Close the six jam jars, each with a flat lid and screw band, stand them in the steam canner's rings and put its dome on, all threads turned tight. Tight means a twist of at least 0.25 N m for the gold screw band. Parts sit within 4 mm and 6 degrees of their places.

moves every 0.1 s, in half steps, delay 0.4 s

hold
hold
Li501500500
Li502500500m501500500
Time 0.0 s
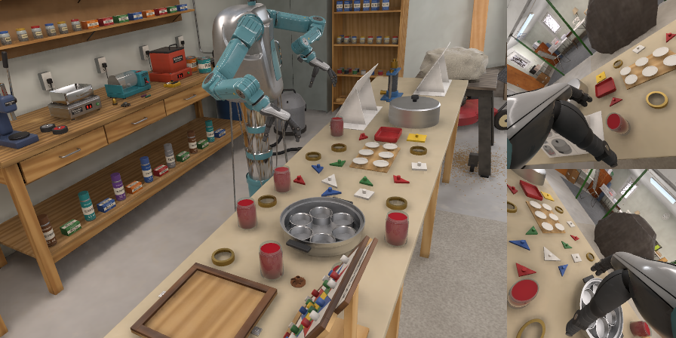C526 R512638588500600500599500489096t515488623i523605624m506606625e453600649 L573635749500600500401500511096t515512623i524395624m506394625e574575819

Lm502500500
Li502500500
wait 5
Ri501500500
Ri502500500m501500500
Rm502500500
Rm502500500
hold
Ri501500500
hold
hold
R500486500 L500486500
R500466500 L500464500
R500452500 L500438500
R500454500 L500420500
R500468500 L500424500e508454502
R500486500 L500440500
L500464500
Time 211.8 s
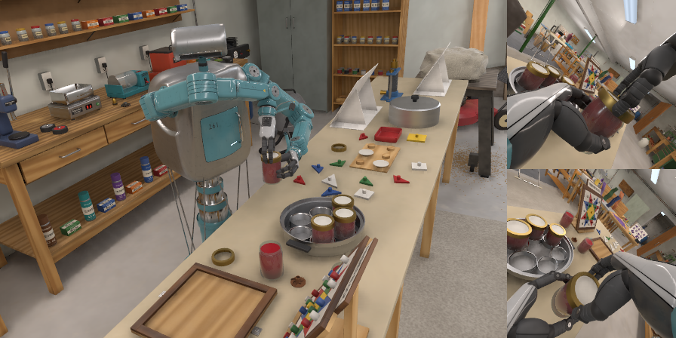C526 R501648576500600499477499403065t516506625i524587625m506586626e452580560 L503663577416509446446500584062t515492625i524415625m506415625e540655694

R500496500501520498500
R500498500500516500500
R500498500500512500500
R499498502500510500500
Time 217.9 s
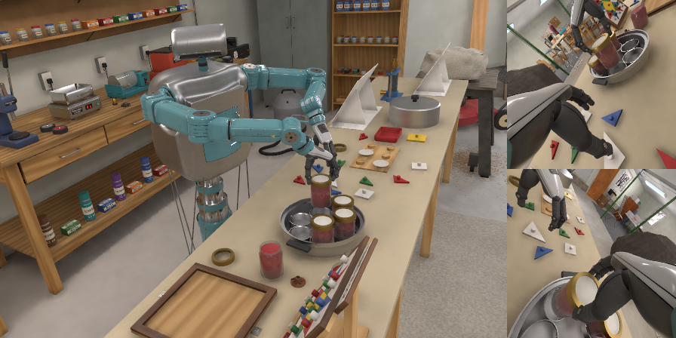C526 R542664552500600499596500526065t515506624i524587625m506586626e449608551 L553672611500600500456500590078t515500624i524407626m507407626e557617705

Re502498501
hold
hold
hold
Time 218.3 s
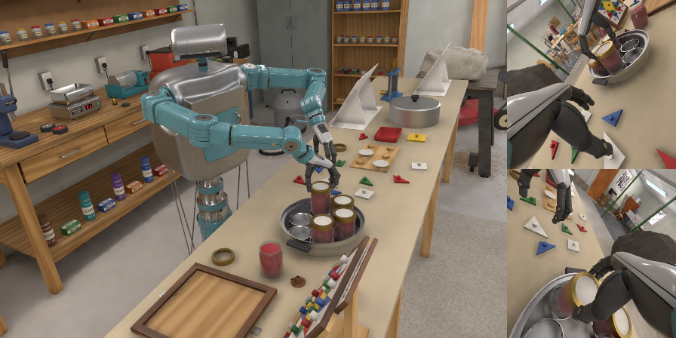C526 R542670552500600499596500526065t515506624i524587625m506586626e449612552 L553672611500600500456500590078t515500624i524407626m507407626e557617705

R500500500
R500506500
R500508500
R500508500
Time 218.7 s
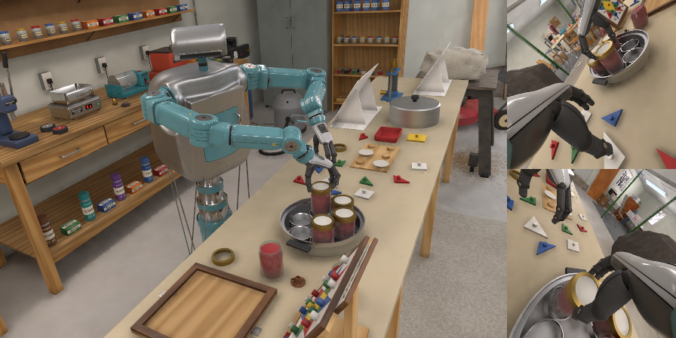C526 R542670552500600499596500526065t515506624i524587625m506586626e449612552 L553672611500600500456500590078t515500624i524407626m507407626e557617705

R500508500
R499508502
R500506500
R500506500
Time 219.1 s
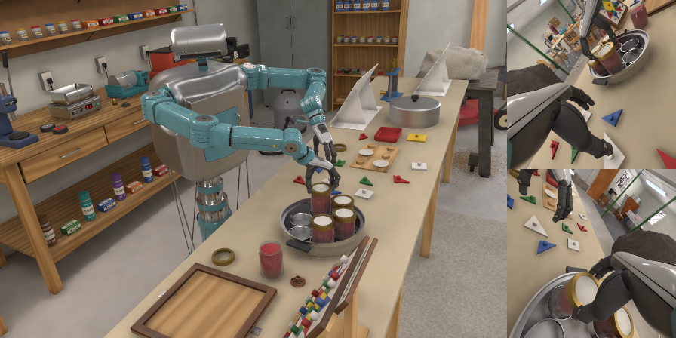C526 R542672552500600499596500526065t515506624i524587625m506586626e449613553 L553672611500600500456500590078t515500624i524407626m507407626e557617705

R500508500502500501500
R499508502
R499508502
R500508500
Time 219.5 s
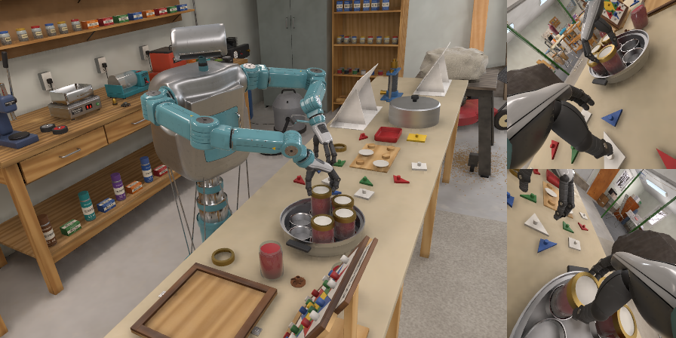C526 R542674552500600499596500526065t515506624i524587625m506586626e450614553 L553672611500600500456500590078t515500624i524407626m507407626e557617705

R500506500
R500504500
R499504502
R499504502
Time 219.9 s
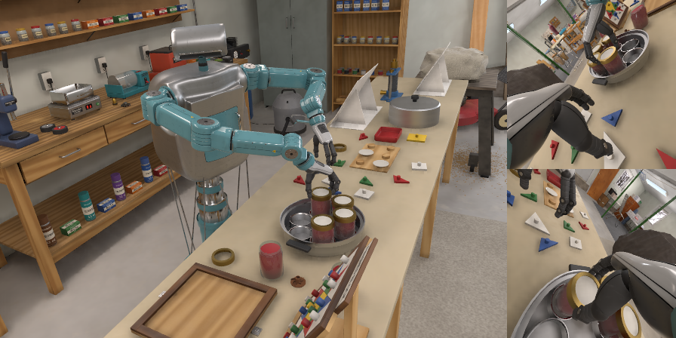C526 R542676553500600500596500526065t515506624i524587625m506586626e450616554 L553672611500600500456500590078t515500624i524407626m507407626e557617705

hold
hold
hold
R500500500t502520499i499490500m500491499
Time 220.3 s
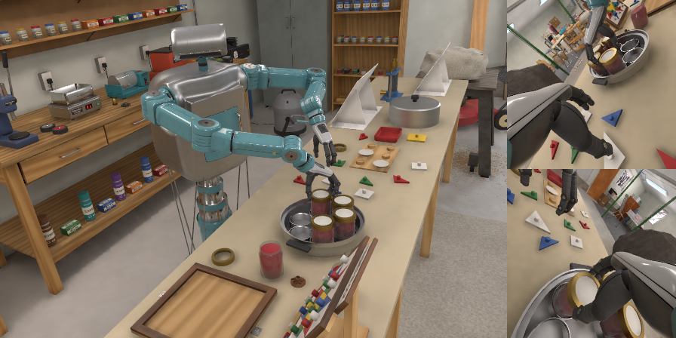C526 R542678553500600500596500526065t515506624i524587625m506586626e450617554 L553672611500600500456500590078t515500624i524407626m507407626e557617705

Rt500502500i500499500m500499500
Rt500499500i500501500m500501500
Rt500499500i500502500m500502500
Rt500499500i500502500m500502500
Rt500498500i500502500m500503500
Rt500493500i500507500m500507500
Rt500495500i500505500m500505500
Rt500498500i500503500
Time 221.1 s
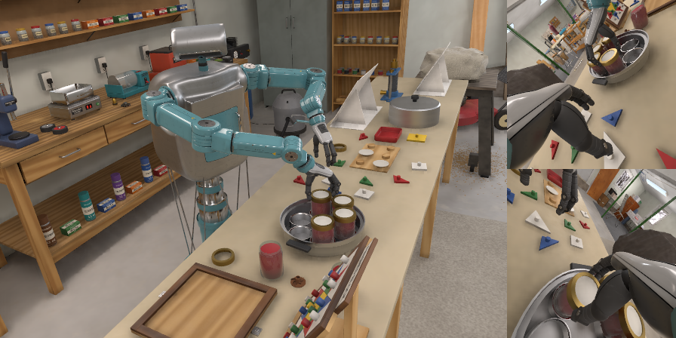C526 R542678553500600500596500526071t515503624i524589625m506589626e450617554 L553672611500600500456500590078t515500624i524407626m507407626e557617705

hold
R500490500t500502500 L506500508500492500500t500501500i500499500m500499500
R500466500 L519502525500476500500
R488452492t500496500i500504500m500504500 L536506545500454500500
R466454476t500496500e462466461 L551508563500436500500t500501500i500499500
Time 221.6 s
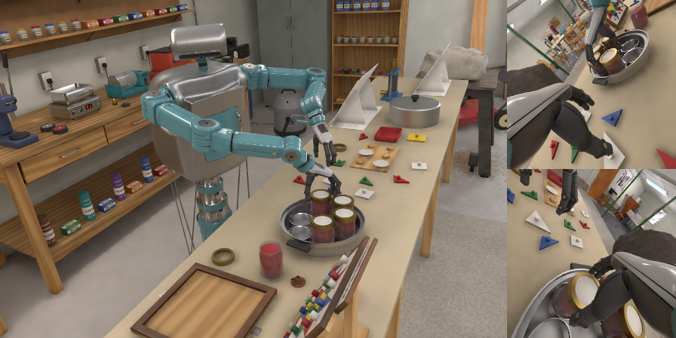C526 R542678553500600500596500526081t515498624i524594625m506594626e450617554 L553672611500600500456500590078t515500624i524407626m507407626e557617705

R442472458e439474449 L560510574500424500500
R422490443e421488445 L565510580501416498500
R409502435e411498449 L568508583501414498500
R404506434e408502454 L570508583500414500500
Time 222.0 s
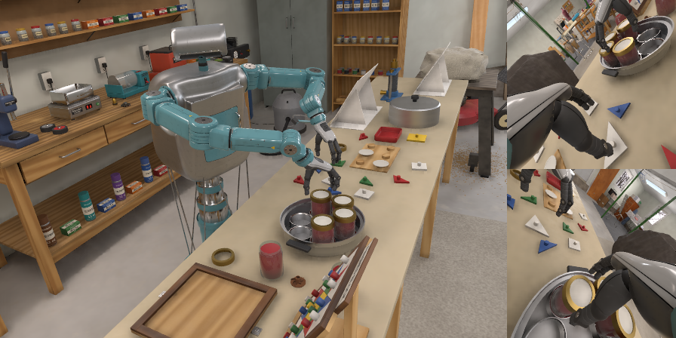C526 R540671552500600500596500526084t515497624i524597625m506596626e449614552 L558673617500600500437500577080t515501624i524406626m507406626e556617708

R404506434e409504463 L570510583502414501500
R404506432e413504470 L570512583502414501500
R404506432e417504478 L567510585503414499500
R404506434e419506483 L567510585503414499500
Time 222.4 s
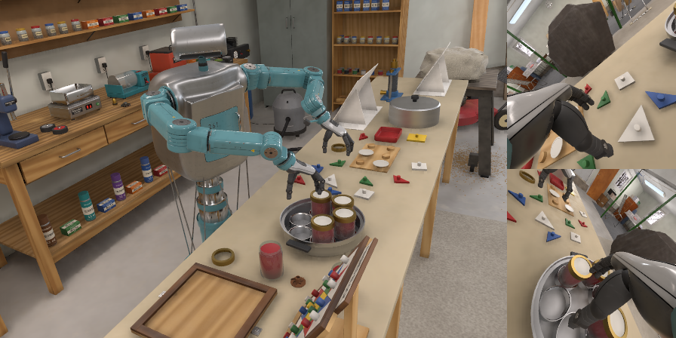C526 R524669540500600500597500526088t515495624i524598625m506598626e434610541 L572675634500600499404500529081t515501624i524405626m507406626e555618714

R407506435e426506489 L568510583502414501500
R411508436500500500500e433506493 L570510583500412500500
R422504443e444504497 L568510583500414500500
R440504458e460502500 L567512580502416501500
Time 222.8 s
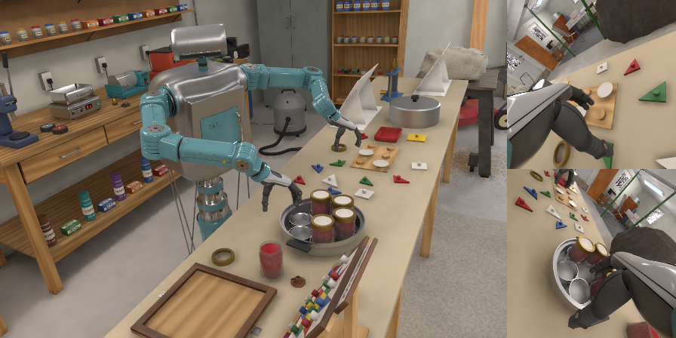C526 R504671526500600500596500526088t515495624i524598625m506598626e415611534 L586677651500600500405500467081t515501624i524405626m507406626e554618716

R462504473 L559520571502426501500
R485502487 L544534554501444498500
L527544534501466498500
L512544514501486498500
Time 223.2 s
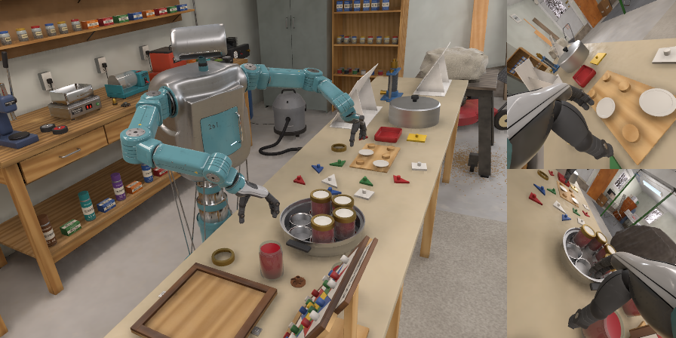C526 R486672513501600500596499526088t515495624i524598625m506598626e400612533 L600679669500600499442499418081t515501624i524405626m507406626e555619714

L503536503
hold
L500506500500500500500
hold
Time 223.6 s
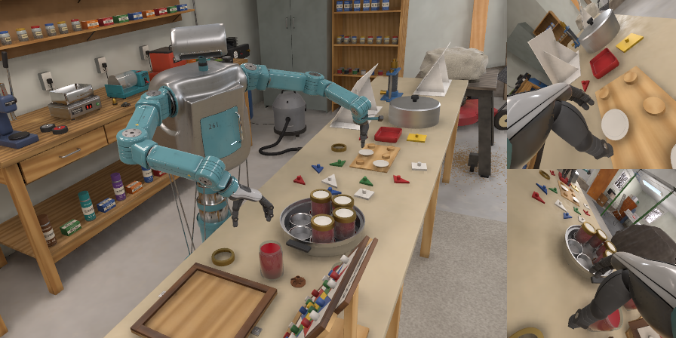C526 R483672511501600500596499526088t515495624i524598625m506598626e397613533 L608686679500600500475500403081t515501624i524405626m507406626e555622708

L501500498
hold
hold
hold
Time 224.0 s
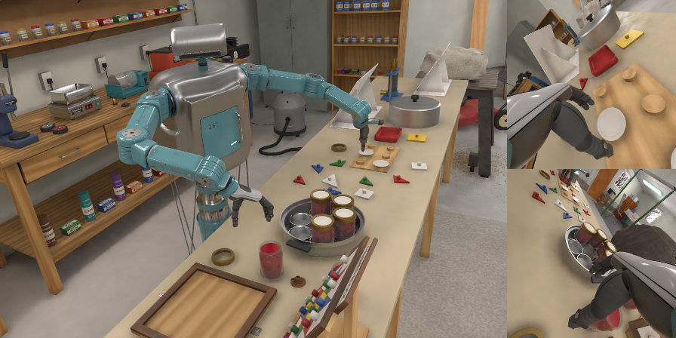C526 R483672511500600500596500526088t515495624i524598625m506598626e397613533 L609690679500600500476500403081t515501624i524405626m507406626e555624707

L511510497
L521520494
R500500500 L516524495
L509526497
L504526499
L503524499
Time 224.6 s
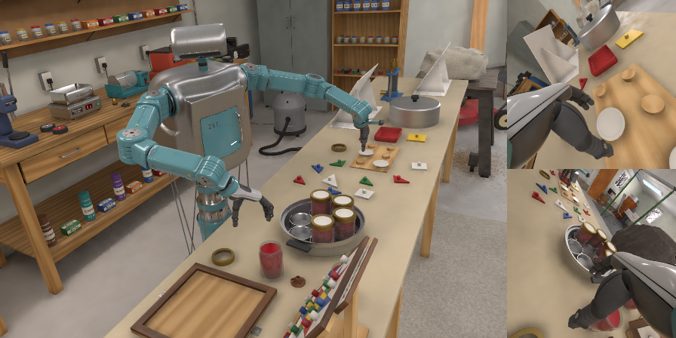C526 R483672511500600500596500526088t515495624i524598625m506598626e398613533 L610690679500600500476500403081t515501624i524405626m507406626e555624706

L500514500
hold
hold
Lt500497500i500502500m500502500
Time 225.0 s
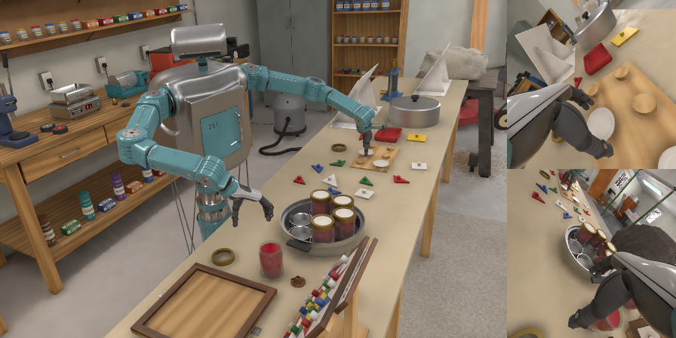C526 R483672511500600500596500526088t515495624i524598625m506598626e397613533 L612696678500600500475500403081t515501624i524405626m507406626e555628701

L500502500t500495500i500504500m500504500
Lt500495500i500504500m500504500
L500500500t500495500i500504500m500505500
Lt500495500i500504500m500505500
Lt500495500i500504500m500505500
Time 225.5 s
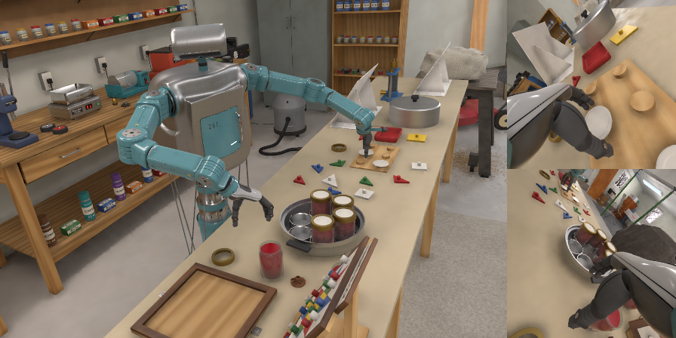C526 R483672511500600500596500526088t515495624i524598625m506598626e397613533 L612697678500600500476500403080t515501624i524405626m507406626e555628701

Lt500495500i500504500m500505500
Lt500495500i500504500m500505500
Lt500501500i500505500m500501500
Lt500501500
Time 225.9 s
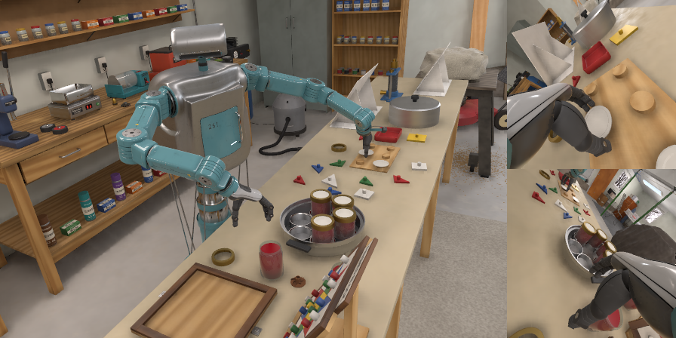C526 R483672511500600500596500526088t515495624i524598625m506598626e397613533 L612697678500600500475500403067t515494624i524411626m507413626e555628701

Lt500498500i499500500m500501499
Lt500496500i500499500
hold
Lm500501500
hold
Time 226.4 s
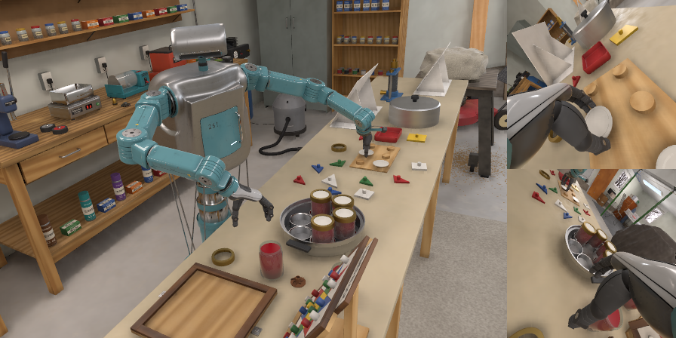C526 R483672511500600500596500526088t515495624i524598625m506598626e397613533 L612697678500600500475500403063t515494624i524416626m507415626e555628701

hold
R500500521500482500500 L500480500
R499498544500462500500 L499458497500502500500
R499496569500440500500 L489446488500512500500
R498494585500424500500 L478446472500524500500e507470525
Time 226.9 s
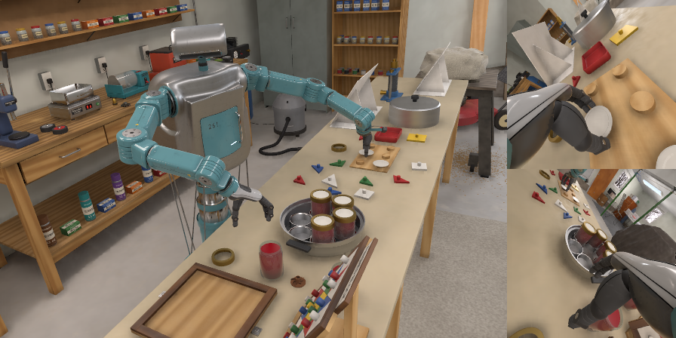C526 R483672511500600500596500526088t515495624i524598625m506598626e397613533 L612697678500600500476500403063t515492624i524414625m507415625e555628701

R498494598500414500500e537500501 L459456451502542501500
R497492600500412500500e546498502 L445468434502558501500
R499492602499410502500e555498505 L438474424499566502500
R498494604501410503500e560500509 L435476420499568502500
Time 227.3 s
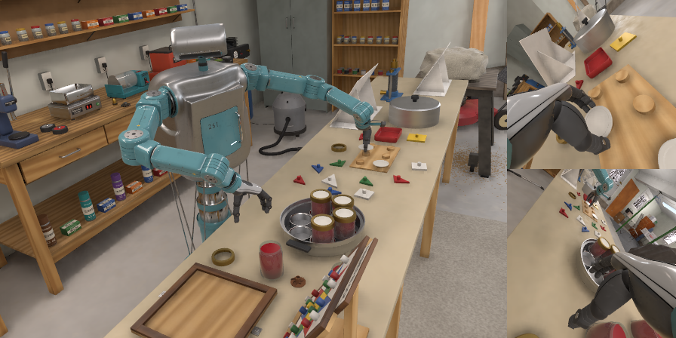C526 R483671521500600500583500555088t515495624i524598625m506598626e399614533 L610689676500600500470500405063t515492624i524414625m507415625e555625704

R498494604501410503500 L435474420499568502500
R497492600500412500500 L435474422499568502500
R497492596500416500500 L436474423499568502500
R497494587499424502500e563496520 L436476423499568502500
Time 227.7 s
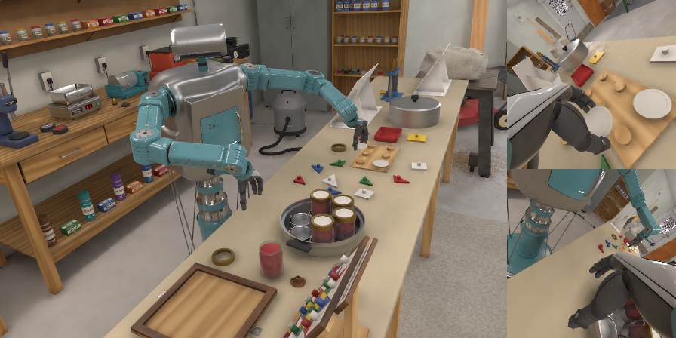C526 R482670542500600499534500594088t515495624i524598625m506598626e408614533 L599682662500600500434500425063t515492624i524414625m507415625e556621709

R498496566499442502500e553494517 L440476426499564502500
R498496546502460501500e537496514 L444478432500558500500
R499498523502480501500 L456482446500546500500
R499500508 L470488463499532502500
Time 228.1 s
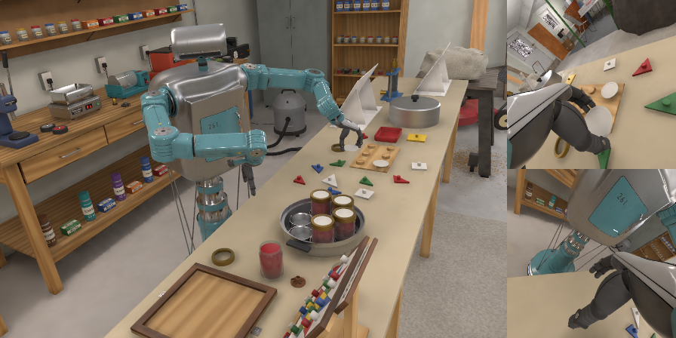C526 R481669563500600500472500596088t515495624i524598625m506598626e421614536 L586676646500600501406500466063t515492624i524414625m507415625e556619710

L485494482499516502500
R500502500500500500500
hold
R500500500
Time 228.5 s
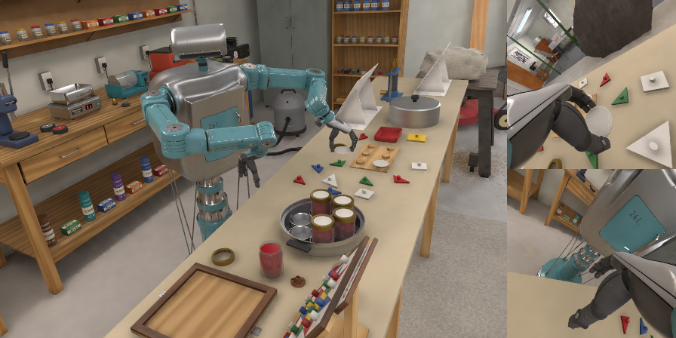C526 R481668571500600500449500586088t515495624i524598625m506598626e429613539 L574672632500600501400500506063t515492624i524414625m507415625e556618707

hold
B500498501
B501491504
B503480509
B505469514
L497500495 B506460518
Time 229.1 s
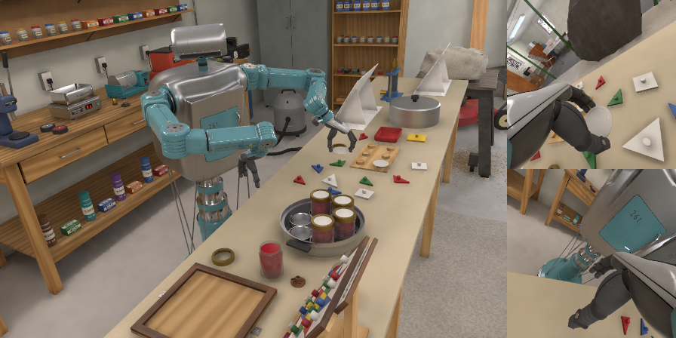C526 R481668571500600500449500586088t515495624i524598625m506598626e429614539 L574672632500600501400500508063t515492624i524414625m507415625e557618707

B507452521
B509446525
B510441527
B510437529
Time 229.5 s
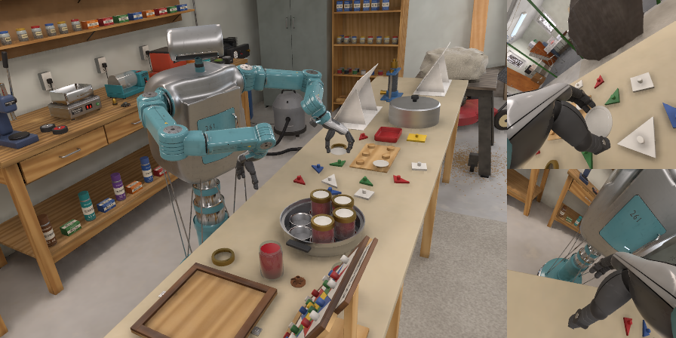C526 R479668566500600500447500585088t515495624i524598625m506598626e427614533 L570672629500600500400500505063t515492624i524414625m507415625e551618704

B511434530
B511434530
B511436529
B510439528
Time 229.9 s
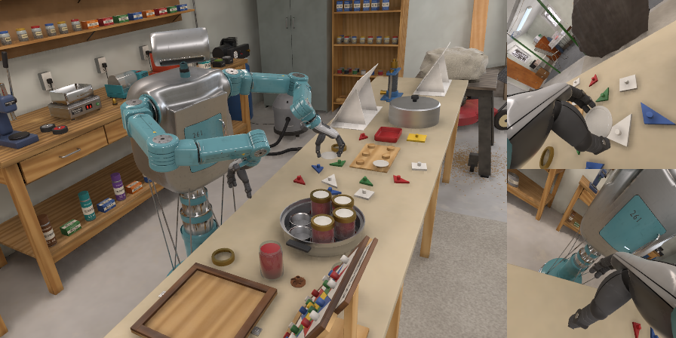C526 R472668551500600500441500581088t515495624i524598625m506598626e424614514 L559672620500600500400500498063t515492624i524414625m507415625e534618693

B509444526
B508450523
B507457519
B505466516
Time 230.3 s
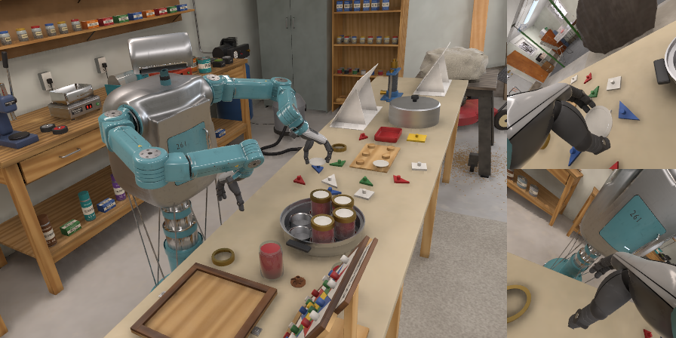C526 R466668531500600500434500575088t515495624i524598625m506598626e421614490 L545672608500600501401500489063t515492624i524414625m507415625e514618678

B503476512
B502486507
hold
hold
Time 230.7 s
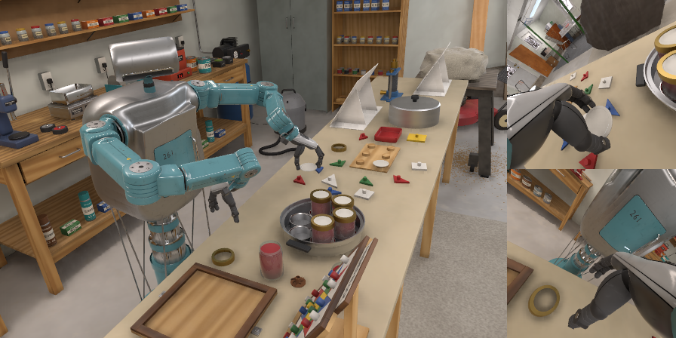C526 R462668515500600500429500570088t515495624i524598625m506598626e420614471 L536672597500600501402500482063t515492624i524414625m507415625e500618665

hold
hold
hold
hold
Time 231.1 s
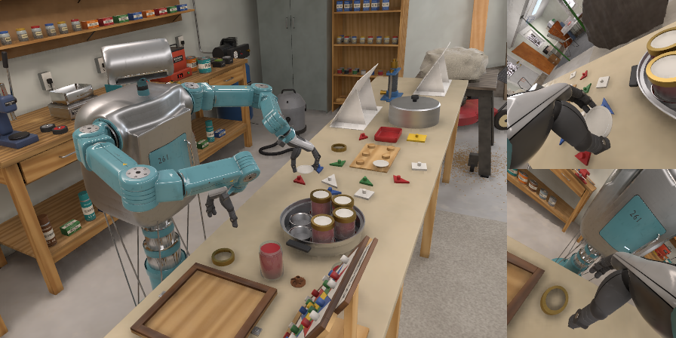C526 R461668510500600500427500568088t515495624i524598625m506598626e420614465 L533672594500600501402500479063t515492624i524414625m507415625e495618661

hold
R498520499
R496544499
R494566498500502500500
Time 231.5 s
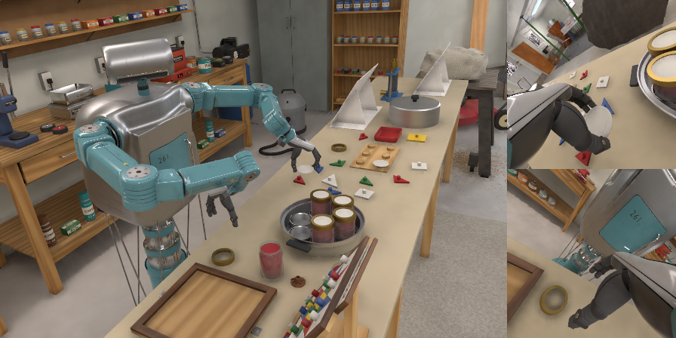C526 R461668510500600500427500568088t515495624i524598625m506598626e420614465 L533672594500600501402500479063t515492624i524414625m507415625e495618661

R495576496
R497576497
R498566499e501526509
R500554500
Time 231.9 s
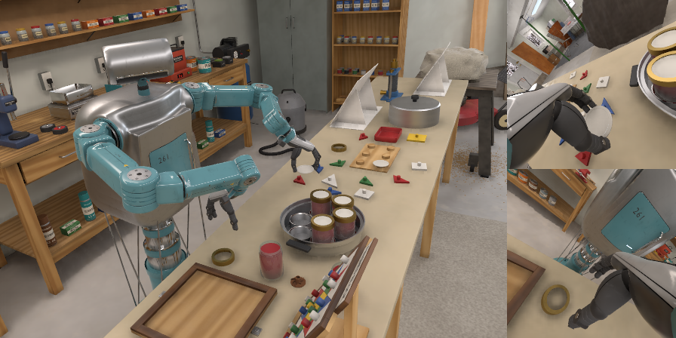C526 R461672510500600500427500568088t515495624i524598625m506598626e420616465 L533672594500600501402500479063t515492624i524414625m507415625e495618661

R500540500
R498522499
R500508500
hold
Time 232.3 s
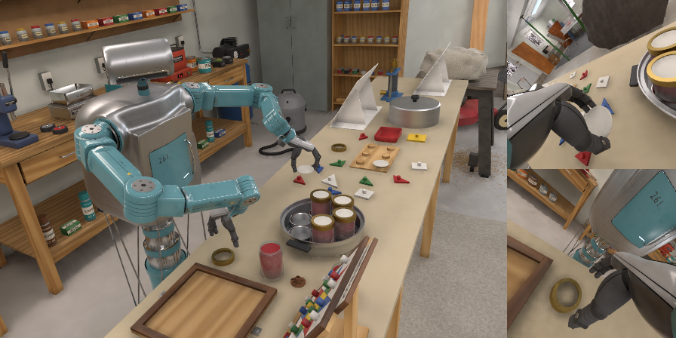C526 R460688510500600500428500569088t515495624i524598625m506598626e420623467 L533672594500600501402500479063t515492624i524414625m507415625e495618661

hold
hold
R492508493
R484518484
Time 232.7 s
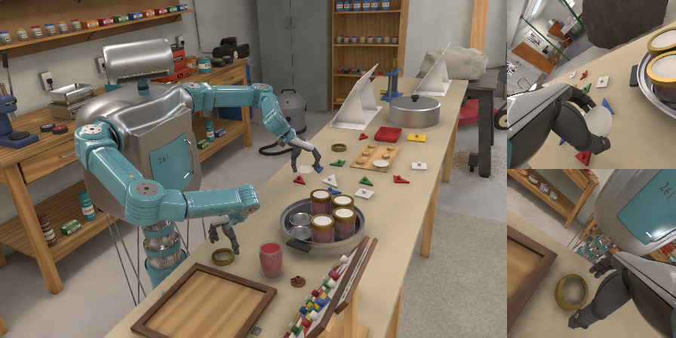C526 R460693510500600500428500569088t515495624i524598625m506598626e420626468 L533672594500600501402500479063t515492624i524414625m507415625e495618661

R485526487
R492526491t500503500i500497500m500498500
R497526497t500505500i500494500m500496500
R498524499t500505500
R500516500t500505500i500495500m501496500
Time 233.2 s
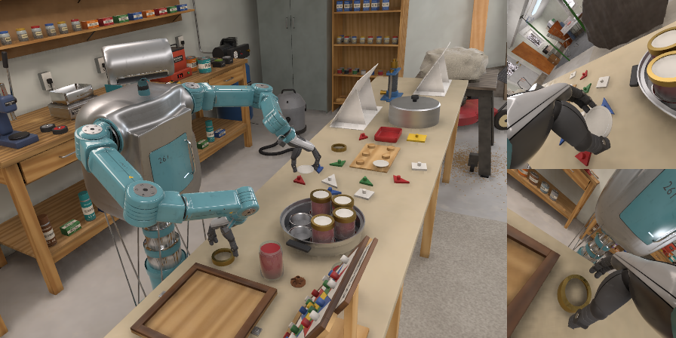C526 R459695508500600500428500569088t515495624i524598625m506598626e418627467 L533672594500600500402500479063t515492624i524414625m507415625e495618661

Rt500505500i500495500m501496500
Rt500505500i500494500m500496500
Rt500505500i500495500m500495500
Rt499500500i500499500m500495500
